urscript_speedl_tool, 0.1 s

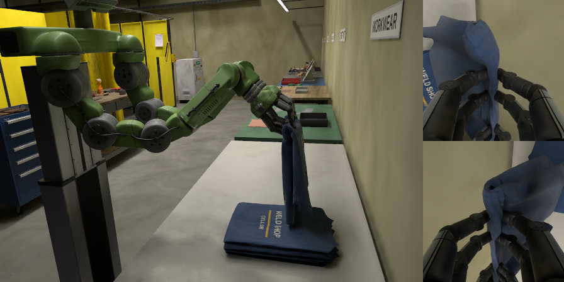R 243 254 1009, 74 66 -10, -64 74 19, 3, tips 18 -9 147, 18 11 147, -18 8 147, -18 -8 147. L 278 256 1128, 68 67 -30, 65 -74 -18, 2, tips 19 8 147, 18 -10 147, -18 -10 147, -18 6 147. Base. Camera 1448, -1 28 96, 100 5 0

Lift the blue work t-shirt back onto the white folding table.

speedl(in_tool([0.006, 0.000, 0.001, 0.00, 0.00, 0.00]), a=5) # right
rq_move(255) # right
set_thumb([0.000, 0.000, 0.000]) # right
set_index([0.000, 0.000, 0.000]) # right
set_middle([0.000, 0.000, 0.000]) # right
set_ring([0.000, 0.000, 0.000]) # right
speedl(in_tool([-0.006, 0.001, 0.002, 0.00, 0.00, 0.00]), a=5) # left
rq_move(255) # left
set_thumb([0.000, 0.000, 0.000]) # left
set_index([0.000, 0.000, 0.000]) # left
set_middle([0.000, 0.000, 0.000]) # left
set_ring([0.000, 0.000, 0.000]) # left
set_base([-0.009, 0.084, 0.00])
